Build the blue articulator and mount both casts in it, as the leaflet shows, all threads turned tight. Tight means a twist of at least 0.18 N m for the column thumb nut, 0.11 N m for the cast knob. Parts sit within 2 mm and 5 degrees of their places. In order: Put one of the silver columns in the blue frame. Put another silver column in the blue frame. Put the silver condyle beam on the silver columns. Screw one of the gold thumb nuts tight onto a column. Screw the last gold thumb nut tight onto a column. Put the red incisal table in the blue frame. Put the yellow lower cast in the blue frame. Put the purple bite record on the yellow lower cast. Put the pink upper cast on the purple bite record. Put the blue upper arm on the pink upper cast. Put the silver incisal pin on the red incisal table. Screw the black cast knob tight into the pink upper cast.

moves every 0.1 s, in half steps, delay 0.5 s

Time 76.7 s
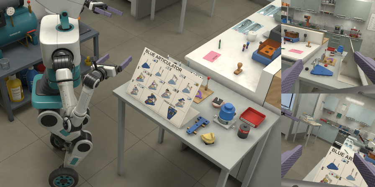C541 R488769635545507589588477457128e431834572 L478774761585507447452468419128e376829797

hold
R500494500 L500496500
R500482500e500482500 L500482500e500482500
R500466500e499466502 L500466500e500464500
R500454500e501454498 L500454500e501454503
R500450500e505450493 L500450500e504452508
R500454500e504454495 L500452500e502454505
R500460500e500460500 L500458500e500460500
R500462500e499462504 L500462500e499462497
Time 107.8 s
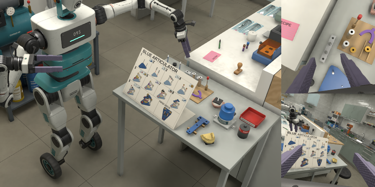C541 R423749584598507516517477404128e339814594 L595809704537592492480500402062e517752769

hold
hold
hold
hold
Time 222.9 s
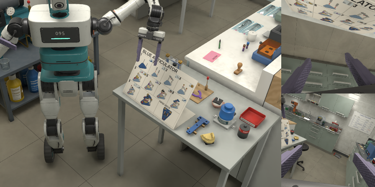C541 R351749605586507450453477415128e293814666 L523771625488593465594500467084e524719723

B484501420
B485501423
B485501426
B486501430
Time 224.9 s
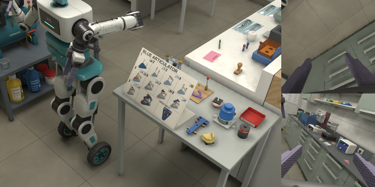C541 R306749708512507401404477487128e320814791 L426771582464593489530500405084e505719641

B517501526
B521501531
R501500498 B525500535
R499500497 B528501540
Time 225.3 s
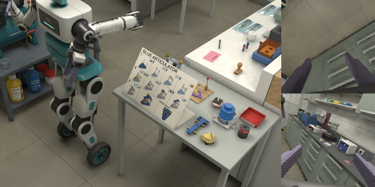C541 R305749704513507401404477485128e318814789 L427771581465593488532500405084e505719641

L500500500500498500500 B531501545
B534502550
L503502499 B537502555
B540502559
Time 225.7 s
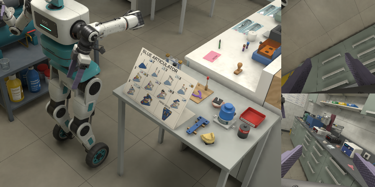C541 R302749689522507403405477477128e308814776 L434771577466593485540500408084e506719643

R501500498 B543502562
L500500500 B545503565
B547503569
B550503572
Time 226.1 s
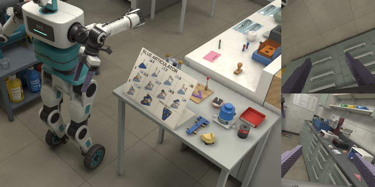C541 R298749664536507407410477464128e293814752 L445771572468593480553500415084e506719647

B552503575
B553504577
L502500501 B554504579
B555504581
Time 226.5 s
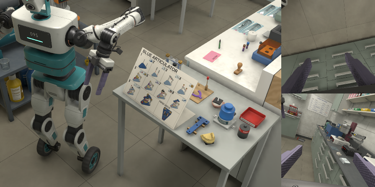C541 R299749628553507416418477447128e277814715 L461771566473593474569500427084e507719653

B557505583
B558505584
R503500499 B558505585
B558504585
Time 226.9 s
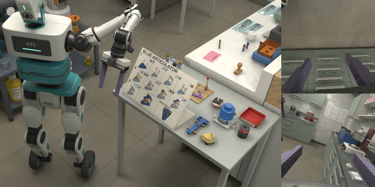C541 R308749587571507430433477429128e267814667 L480771564480593468584500445084e505719659

B558504585
R500500500500500500500 B558505585
B558505584
B557504583
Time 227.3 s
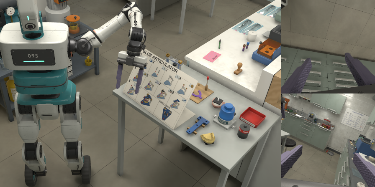C541 R330749546587507450453477415128e270814613 L502771568488593464595500468084e502719665

B556504583
B555504581
B554504579
B553504577
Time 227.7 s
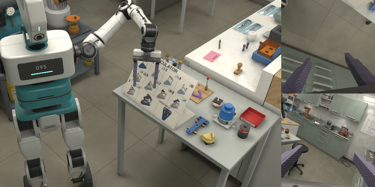C541 R363749511597507475477477405128e287814560 L523771577498593462600500494084e498719671

B551504574
B549503571
B547503568
L500500500 B544502565
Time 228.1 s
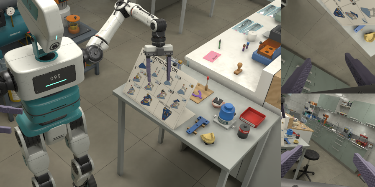C541 R401749486600507500501477403128e316814515 L540771590507593463598500519084e492719675

B542502561
B539502557
L500500500 B537502553
B534502549
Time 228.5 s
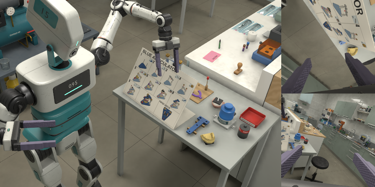C541 R440749473597507522523477405128e351814481 L552771605515593466591500540084e486719677

B530501545
B527501540
B524501534
R498500499 L500500500 B520501529
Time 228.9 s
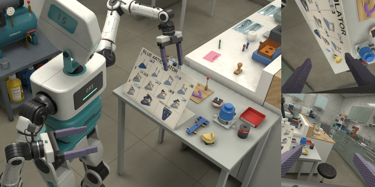C541 R473749469592507540540477411128e385814460 L559771619521593469583500556084e481719678

B516500525
L498500499 B513500520
B510500514
R498500499 L501500498 B506500508
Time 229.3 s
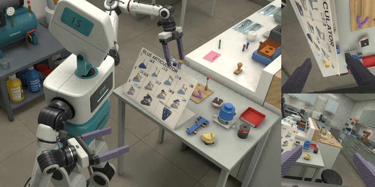C541 R495749470586507550550477417128e413814449 L562771629525593472575500566084e477719678

hold
hold
hold
hold
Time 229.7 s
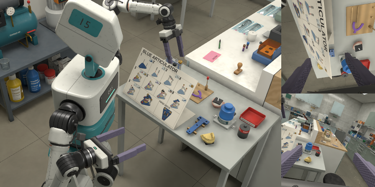C541 R510749471582507557557477421128e428814444 L564771636527593474569500572084e475719678

hold
B503500504
B511500517
B522501534
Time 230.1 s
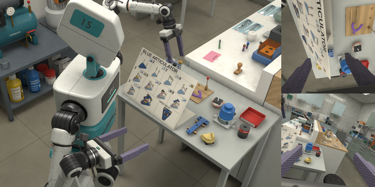C541 R511749472581507558558477422128e431814444 L564771637527593474569500573084e475719678

R506502500 L504502501 B533501549
B540502559
R504500501 B543502564
L499500502 B542503564
B537502558
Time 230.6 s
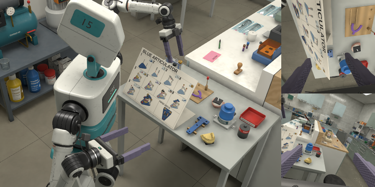C541 R512749472581507558558477422128e435814443 L564771638528593475568500573084e474719678

B530502546
B520501531
L499500497 B509500514
R494500498 L499500497
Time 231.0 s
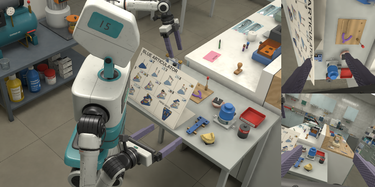C541 R544749481569507572572477434128e471814439 L564771653532593480554500584084e469719677

L499498497
hold
R502500501
hold
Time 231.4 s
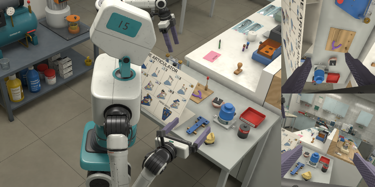C541 R568749493558507581580477445128e501814440 L563771666534593485541500591084e465719675

hold
hold
Le503524516
Le510552531
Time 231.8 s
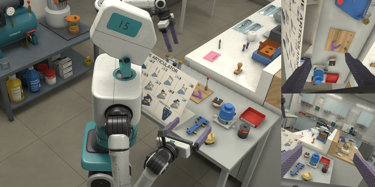C541 R567749493557507582581477445128e501814440 L562771666535593485541500591084e465719675

Le516566538
Le520564535
Le523560530
Le527560526
Le528556523
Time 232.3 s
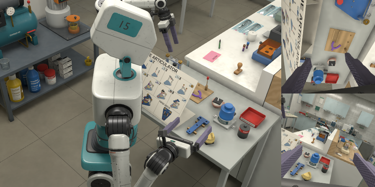C541 R567749493557507582581477445128e502814440 L562771666534593485541500591084e465721677

Le527550518
Le527544514
Le526540511
Le524532509
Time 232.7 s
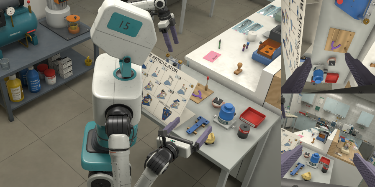C541 R567749493557507582581477445128e502814440 L563771666535593485541500591084e469735684

Le519526507
Le517524506
Le515522505
Le515518505
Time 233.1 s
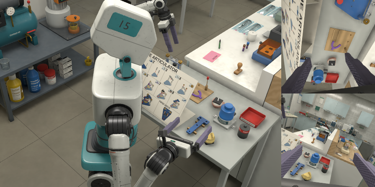C541 R567749493557507582581477445128e502814440 L563771666535593485541500591084e475746688

hold
Le508508503
hold
hold
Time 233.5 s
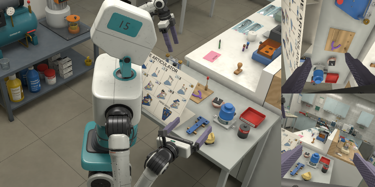C541 R567749493557507582581477445128e502814440 L563771666535593485541500591084e479752689

hold
L503476499
L505452498
L515454493502502501500
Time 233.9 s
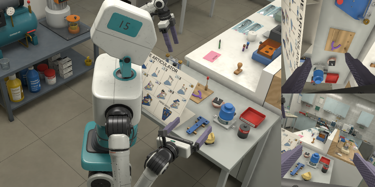C541 R567749493557507582581477445128e502814440 L563771666534593485541500591084e482755690

L520468490502504501500
L525476490502504501500
L524478492502504501500e542484496
Re497498503 L527476490502504501500e531474496
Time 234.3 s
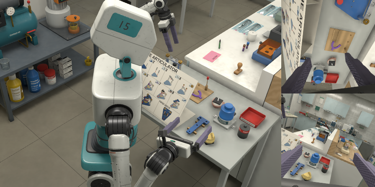C541 R567749493557507582581477445128e502814440 L563769666534593485541500591084e484755690

L548490479506508502500e541466491
L577506468507514505500e562464486
L592526463509516505500
L591544465509514505500
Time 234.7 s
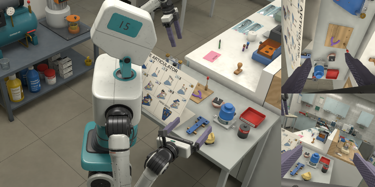C541 R568749493557507582581477445128e502814440 L566762664534593485542499591084e495753690

L587550465508514503500
L587552465506516502500
L587554465508516503500
L587554465508516503500
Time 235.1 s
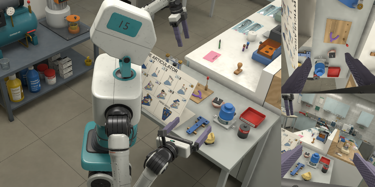C541 R567749493558507581580477445128e501814440 L577759660531594486549497587084e505747688

L582556459508516503500e567496462
L576558453507516505500e564496457
L567558443505516504500
L557562435505518504500
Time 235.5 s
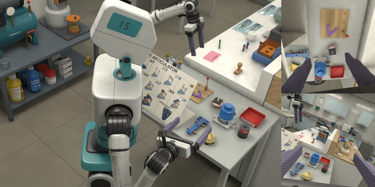C541 R567749493557507582580477445128e502814440 L597769652525596488559494581084e520744683

L541564427507518505500
L524564420507518505500
L508560412505518504500
L494556411504518506500
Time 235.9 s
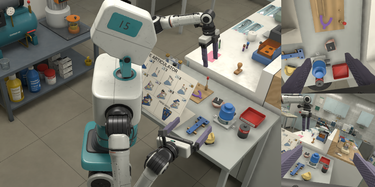C541 R568749493557507582580477445128e501814440 L613779644521597491567492574084e536743674

L481554410504516506500
L475552410504516506500
L473550410504516506500
L473550410504516506500
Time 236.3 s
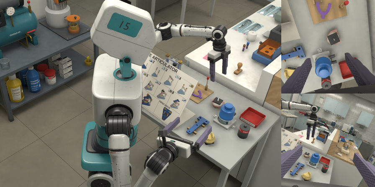C541 R568749493557507582581477445128e502814440 L624795627515599493578492562084e548746664

L471552409502516505500
L470552411502516505500
L471554413502514505500e525520447
L473556414502514505500e525516441
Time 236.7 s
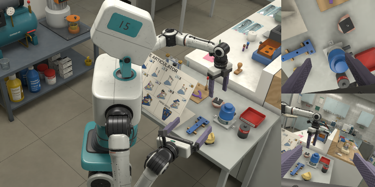C541 R568749493557507582581477445128e502814440 L621807607510599496586494551084e555750656

L477558422502514505500
L479558433502512505500
L485552452501508504500
L492544474499504502500
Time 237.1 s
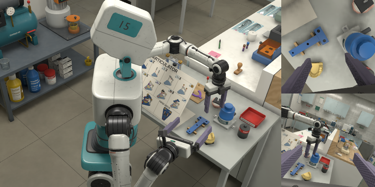C541 R568749493557507582581477445128e502814440 L614818588505600498591496540084e561755645

L497526490
L499510497
hold
hold
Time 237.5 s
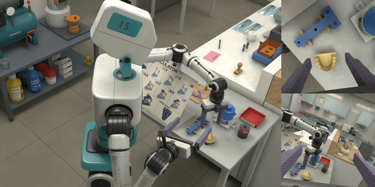C541 R568749493557507582581477445128e501814440 L609831570501600500595499531084e566760632

L504514501500502500500
L506528502
L504536501
L502534501
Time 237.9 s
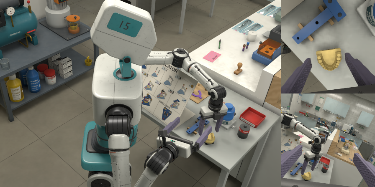C541 R568749493557507582581477445128e501814440 L608837567500600500596500529084e566764629

L498532499
L500524500
L502512501
L500504500
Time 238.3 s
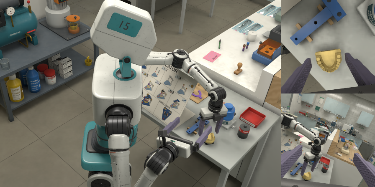C541 R567749493557507582581477445128e501814440 L608840567500600500596500528084e566765629

hold
hold
L500500500500500500460
L500500500500500500460
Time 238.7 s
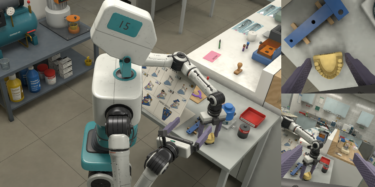C541 R567749493557507582581477445128e501814440 L608847567500600500596500528084e566769628

L500500500500500500460
L500500500500500500460
L500500500500500500490
L500500500500500500490
L500500500500500500490
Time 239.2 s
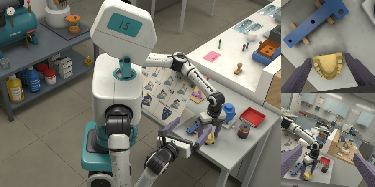C541 R568749493557507582581477445128e501814440 L608847567500600500596500528084e566769628

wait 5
Le503484499
Le506464496
Le507454492
Le506452489
Le504454489
Re499500502 Le503454484
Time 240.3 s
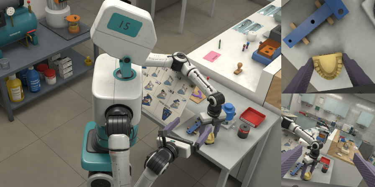C541 R568749493557507582581477445128e501814440 L608847567500600500596500528069e566769628

Le502460484
hold
Le499488497
hold
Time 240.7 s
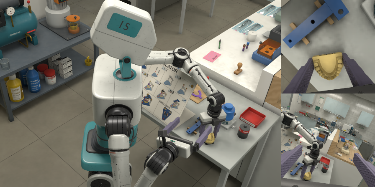C541 R567749493557507582581477445128e502814440 L608847567500600500596500528069e567760627

hold
L500496500
L500476500
L501450498
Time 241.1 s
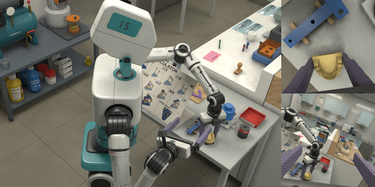C541 R567749493557507582581477445128e501814440 L608847567500600500596500528069e567753624

L501424498
L502404501e490448509
L503394503e488444509
L504394506500502500500e487446508
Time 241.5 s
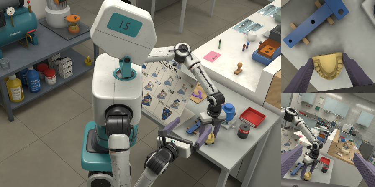C541 R568749493557507582581477445128e501814440 L608847567500600500596500528069e567752624

L515400518500504500500
L530408534500504500500
L548428551499506502500
L559452566500510500500
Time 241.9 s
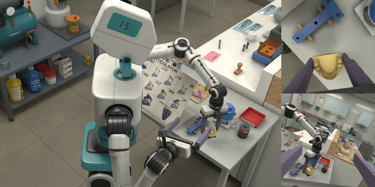C541 R568749493557507582581477445128e502814440 L609832567500600500596500528069e566744626

L564476578500512500500e500504506
L563490584501512498500e502508505
L550498592501514498500e500512519
L530500600501516498500e492510540
